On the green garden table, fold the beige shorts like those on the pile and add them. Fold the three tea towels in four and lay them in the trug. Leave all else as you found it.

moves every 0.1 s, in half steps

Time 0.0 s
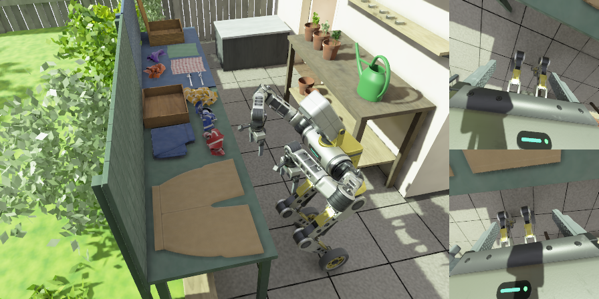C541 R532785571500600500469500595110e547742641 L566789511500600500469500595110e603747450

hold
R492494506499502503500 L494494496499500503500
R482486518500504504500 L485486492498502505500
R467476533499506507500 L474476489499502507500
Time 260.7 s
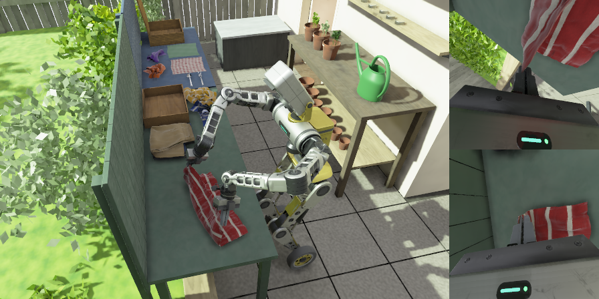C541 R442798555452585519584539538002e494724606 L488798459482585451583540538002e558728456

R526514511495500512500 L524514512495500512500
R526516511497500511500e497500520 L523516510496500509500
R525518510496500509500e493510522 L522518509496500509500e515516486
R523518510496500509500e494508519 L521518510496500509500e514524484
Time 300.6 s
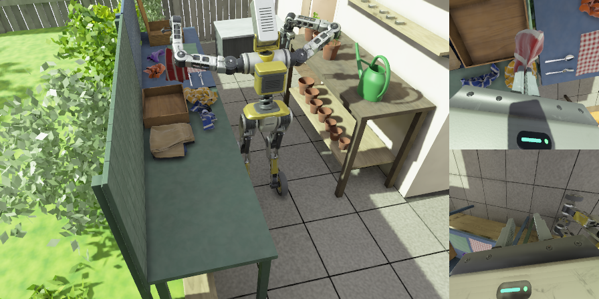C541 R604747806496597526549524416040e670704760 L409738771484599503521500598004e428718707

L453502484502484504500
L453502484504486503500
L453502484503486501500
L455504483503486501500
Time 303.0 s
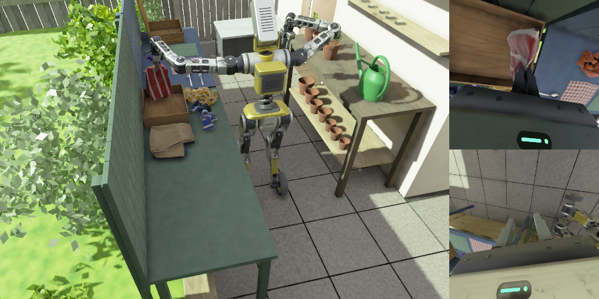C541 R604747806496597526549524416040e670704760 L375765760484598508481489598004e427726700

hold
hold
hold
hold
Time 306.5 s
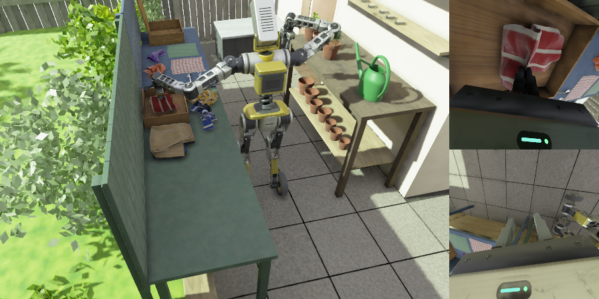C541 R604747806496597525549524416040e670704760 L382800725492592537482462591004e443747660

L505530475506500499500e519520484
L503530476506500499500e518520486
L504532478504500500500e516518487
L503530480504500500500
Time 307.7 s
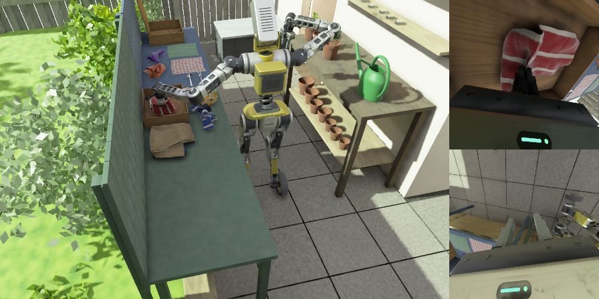C541 R604747806496597526549524416040e670704760 L384809717492590543483456588004e449754655

L504502487
L507502478
L507502474503500501500
L508502471
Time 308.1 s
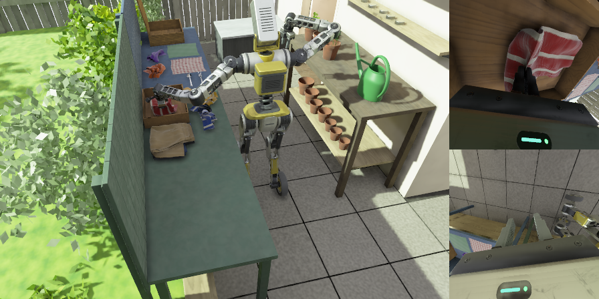C541 R604747806496597526549524416040e670704760 L385810713492589544483455588004e451754653

L509502470503500501500
L509502470
L508502471
L508502471502500499500
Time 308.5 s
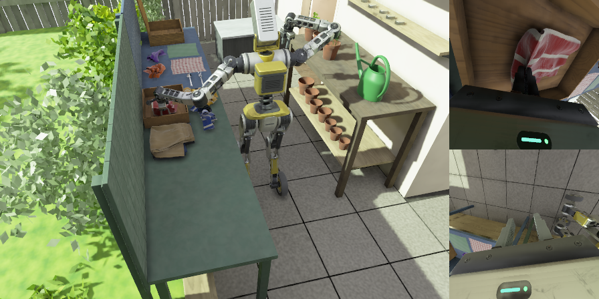C541 R604747806496597526549524416040e670704760 L387810706491589545483454587004e455755649

L508502471
L508502471
L509502470
L509502470
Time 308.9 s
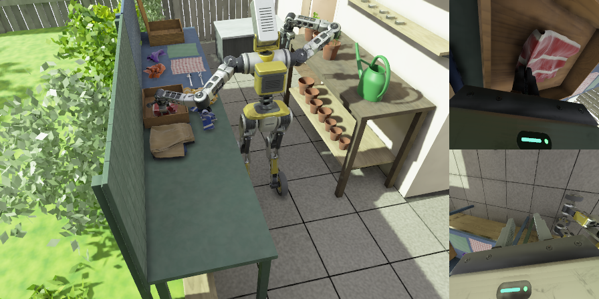C541 R604747806496597526549524416040e670704760 L389811700491589546483454587004e459755646

L508502471
L508502471
L508502471
L508502476
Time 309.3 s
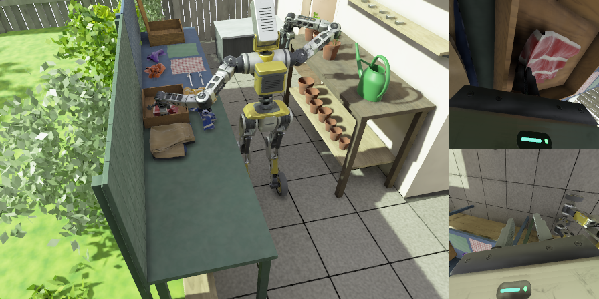C541 R604747806496597526549524416040e670704760 L390811694492589546483454587004e462755644

L505502484
L503502492
hold
hold
hold
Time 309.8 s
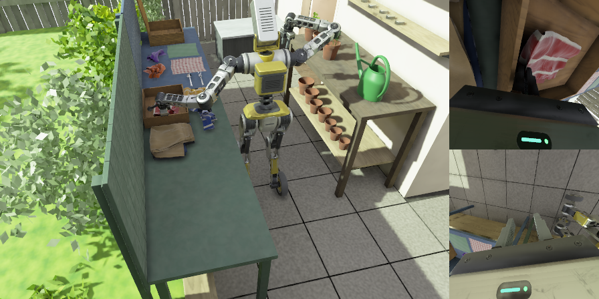C541 R604747806496597526549524416040e670704760 L391811692492589546483454587004e463755643

L499504503
L500510504498500501500
L499518507e499514507
L497522511496500500500
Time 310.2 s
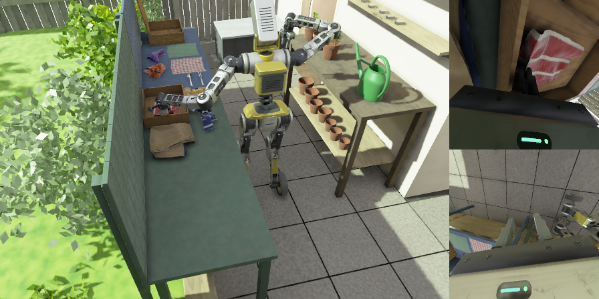C541 R604747806496597526549524416040e670704760 L391814693491589545483454587004e463756644

L497518515
L496510522496498500500
L495504525
L495504525497500499500
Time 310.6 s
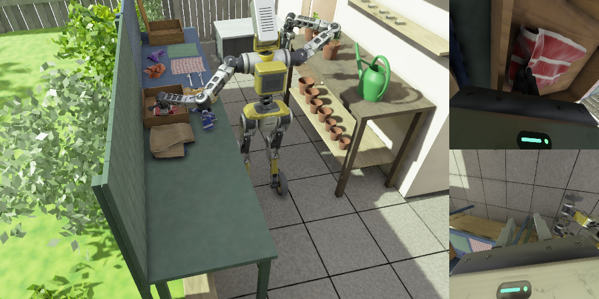C541 R604747806496597526549524416040e670704760 L390816698491590542482457589004e460756646

L495502525
L494500528497500499500
L496502527
L496502527
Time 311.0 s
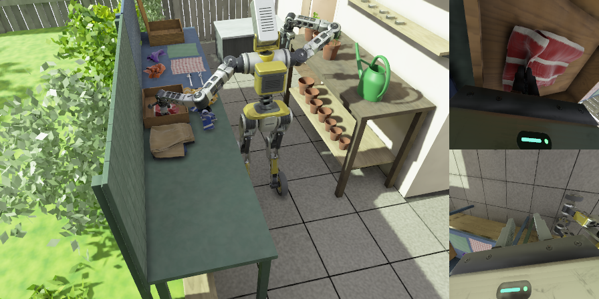C541 R604747806496597526549524416040e670704760 L389817704492591541482459589004e457756648

L495500525
L493500526
L493500526
L494500528503500501500
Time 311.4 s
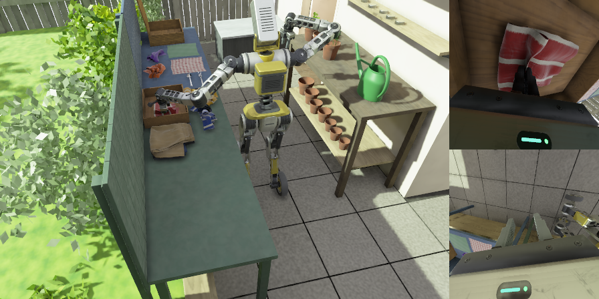C541 R604747806496597526549524416040e670704760 L387817709492591541482458589004e454756651

L496500527505500502500
L495502525
L495510521505500502500
L498518514505500502500
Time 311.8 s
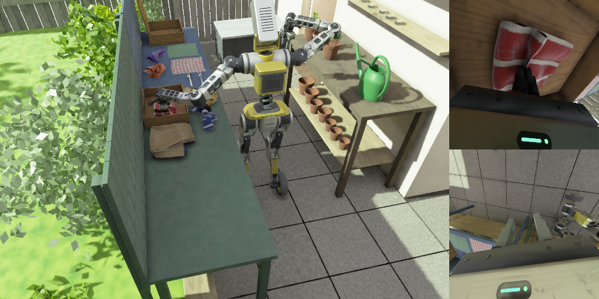C541 R604747806496597526549524416040e670704760 L387818714491589544483455587004e452757653

L501520506504500500500
L499514503504500500500
L500510500
L500504500
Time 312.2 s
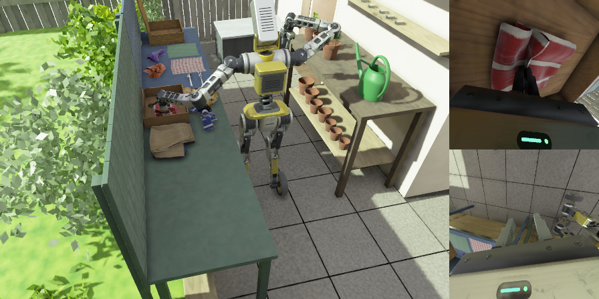C541 R604747806496597526549524416040e670704760 L386821715490588546483453586004e453759654

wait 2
L501494497
L502482495504500500500
L501470493508500503500
L501460493510500502500e516504487
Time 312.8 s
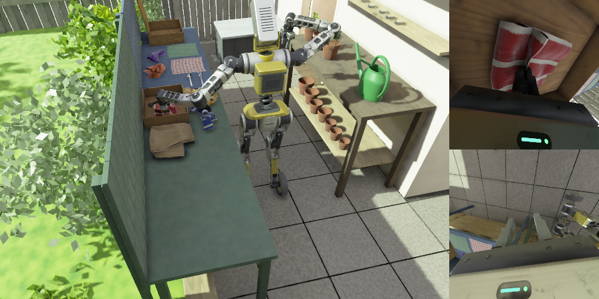C541 R604747806496597526549524416040e670704760 L387817714490587549483450585004e454759652

L502454495510502502500
L501454497512502501500
L500456500513500503500
L500456500513500503500
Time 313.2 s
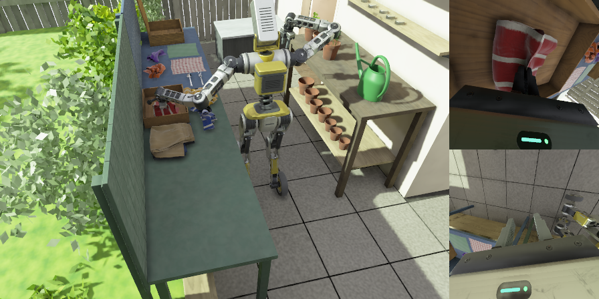C541 R604747806496597526549524416040e670704760 L387807713489582556484443580004e457759650

L500454500511500503500
L499454503510500502500
L498454505512500501500
L496454509513500503500
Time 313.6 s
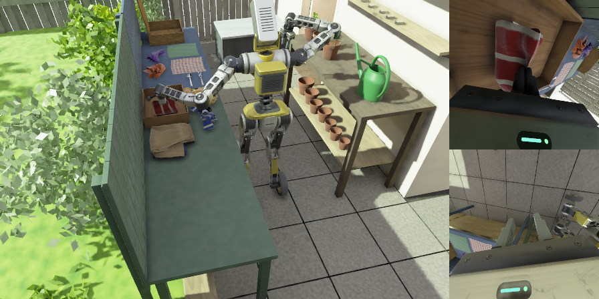C541 R604747806496597526549524416040e670704760 L387797714488577563485436576004e458758648

L495456512513500503500
L496456513512500501500
L495456516512500501500
L496456518513500503500e495506507
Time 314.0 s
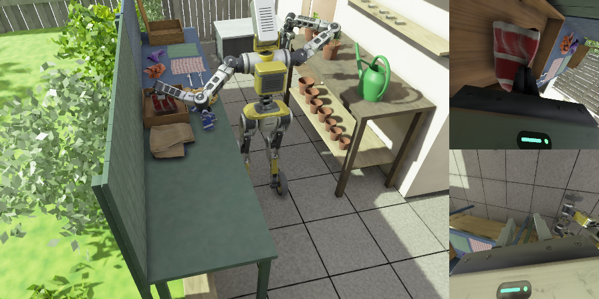C541 R604747806496597526549524416040e670704760 L386787716487571569486430570004e458757648

L495458521511500503500
L493460522511500503500
L491460522513500503500
L492460524514500502500
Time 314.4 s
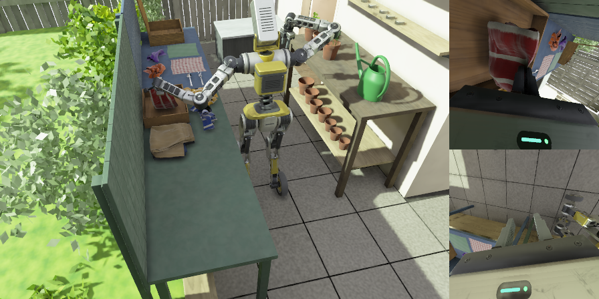C541 R604747806496597526549524416040e670704760 L384779721485564575488423563004e456758650

L491462527514500502500
L491466531513500504500
L491468534513500503500
L491470534513500503500
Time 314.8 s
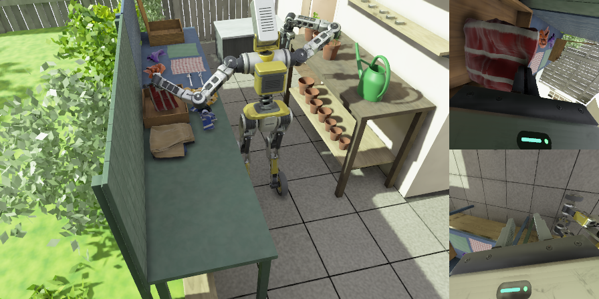C541 R604747806496597526549524416040e670704760 L382771728484556581489417555004e454758653

L490474537513500503500
L491476539513500503500
L490482541510500502500
L488486542511500503500
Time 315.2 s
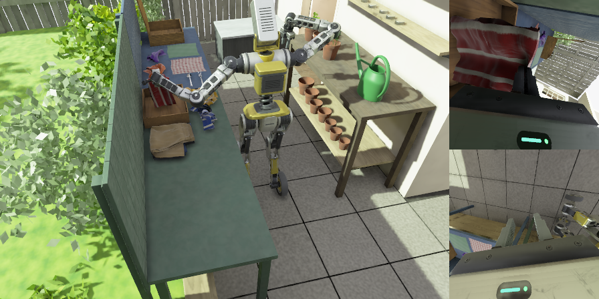C541 R604747806496597526549524416040e670704760 L380766736483549586491413548004e450759656

L491494543513500503500e488514524
L491500543512500501500e487516527
L491506543510500502500
L493510539508500503500
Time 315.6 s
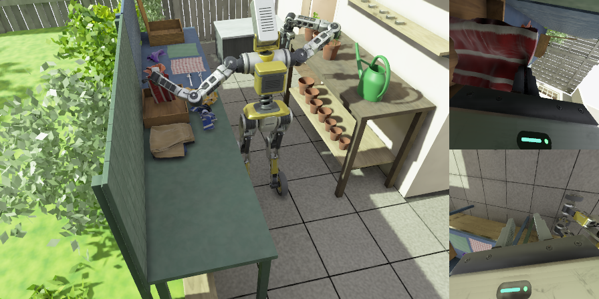C541 R604747806496597526549524416040e670704760 L378766745483542589492409541004e448761662

L494510532508500503500
L496508522
L499504512503500501500
hold
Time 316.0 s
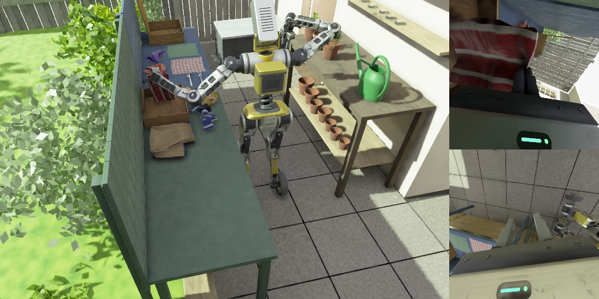C541 R604747806496597526549524416040e670704760 L377767751483538591493407537004e447763664

hold
hold
hold
hold
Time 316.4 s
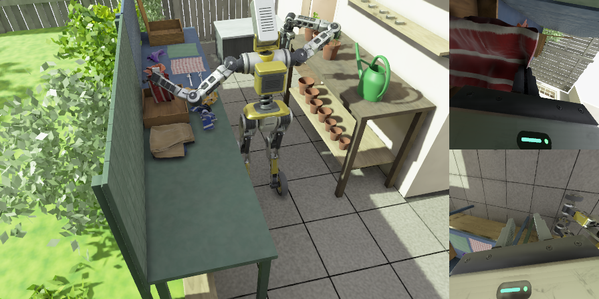C541 R604747806496597526549524416040e670704760 L377767751482538591493407537004e447763664

hold
hold
hold
hold
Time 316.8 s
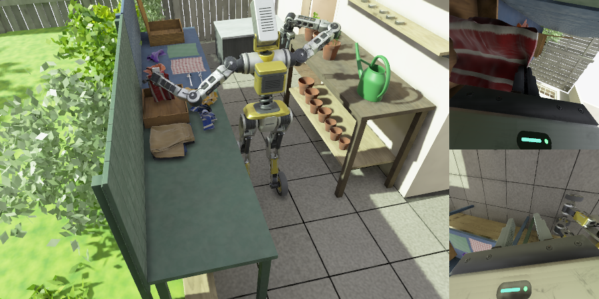C541 R604747806496597526549524416040e670704760 L377767751482538591493407537004e447763664

hold
hold
hold
hold
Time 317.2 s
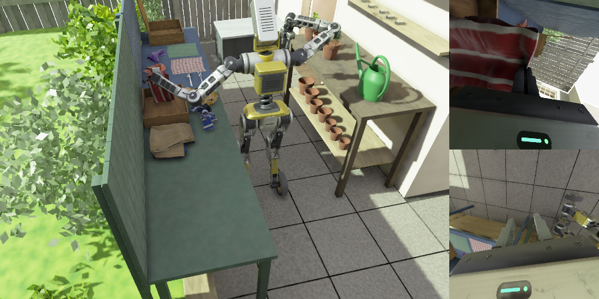C541 R604747806496597526549524416040e670704760 L377767751482538591493407537004e447763664

hold
hold
hold
hold
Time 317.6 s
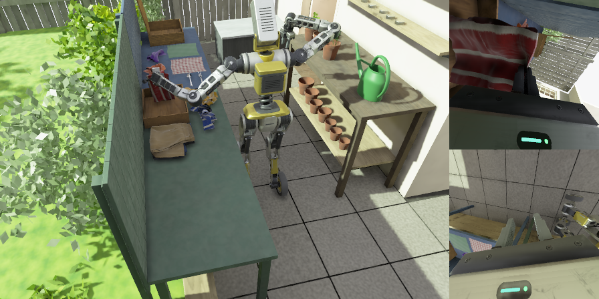C541 R604747806496597526549524416040e670704760 L377767751482538591493407537004e447763664

hold
hold
hold
hold
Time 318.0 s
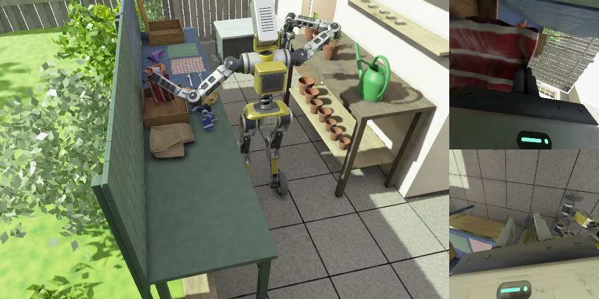C541 R604747806496597526549524416040e670704760 L377767751482538591493407537004e447763664

hold
hold
hold
hold
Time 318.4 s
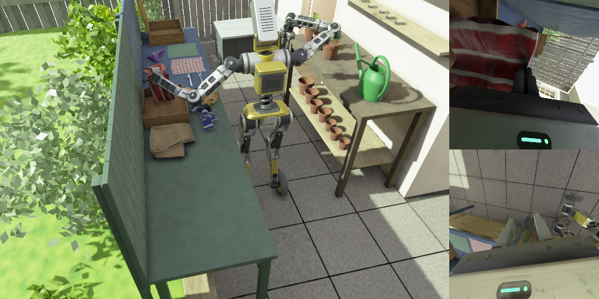C541 R604747806496597526549524416040e670704760 L377767751482538591493407537004e447763664

hold
hold
hold
L498504505
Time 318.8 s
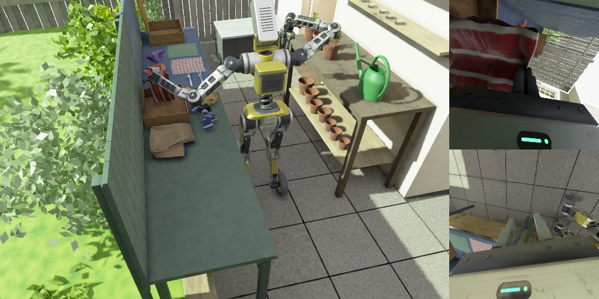C541 R604747806496597526549524416040e670704760 L377767751482538591493407537004e447763664

L497510513
L497516520502500499500
L494520523
L495524521503498501500
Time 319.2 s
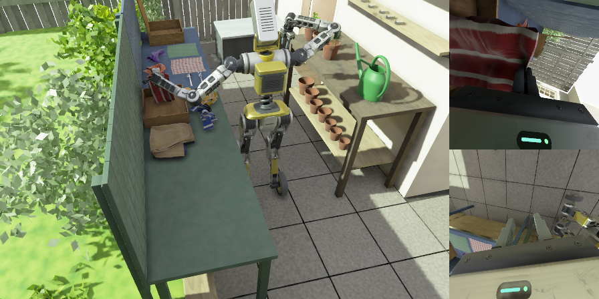C541 R604747806496597526549524416040e670704760 L376771754483537591493407537004e446763666

L497528515503498501500
L499532503
L501532493502500499500
L503530485
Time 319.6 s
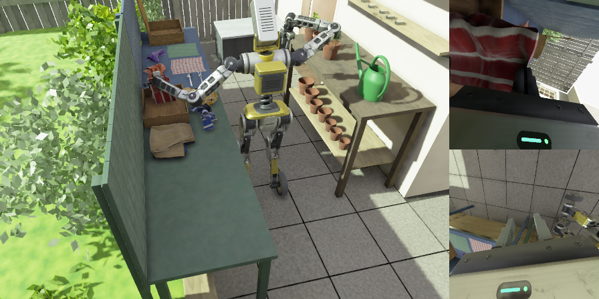C541 R604747806496597526549524416040e670704760 L376777756482536592493407535004e447766667

L504528482503500501500
L504524478
L505524475
L504522473
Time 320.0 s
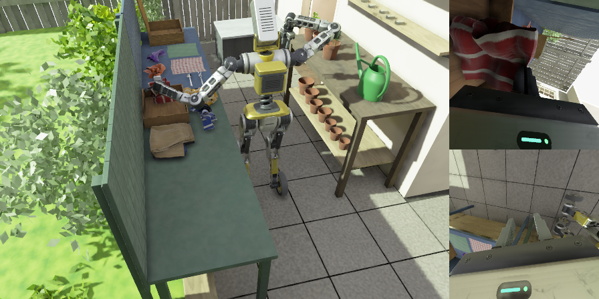C541 R604747806496597526549524416040e670704760 L377783751482535592493406534004e450769666

L506520472
L506518472
L507516470
L506514468
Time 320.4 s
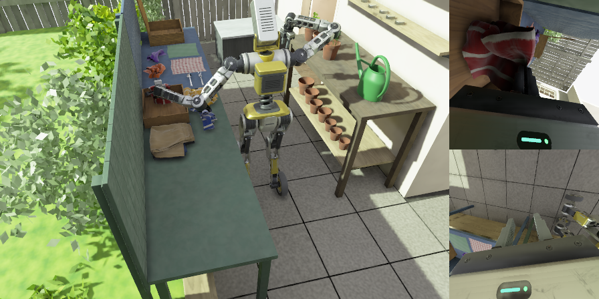C541 R604747806496597526549524416040e670704760 L378787745482535592493406534004e453771664

L506514468
L507512470
L507512470
L506510468
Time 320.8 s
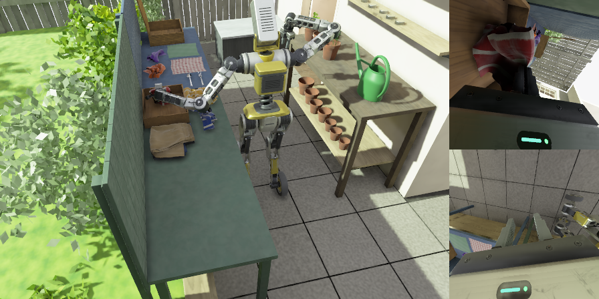C541 R604747806496597526549524416040e670704760 L380789738482535592493406534004e457773661

L506510468
L506508468
L508506467
L508506467
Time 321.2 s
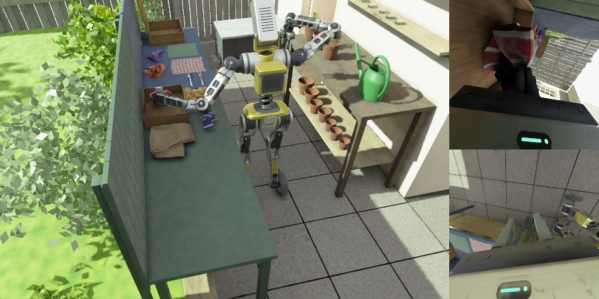C541 R604747806496597526549524416040e670704760 L381791731482535592493406534004e460773658

L506506468
L505508466
L505506466
L508504467
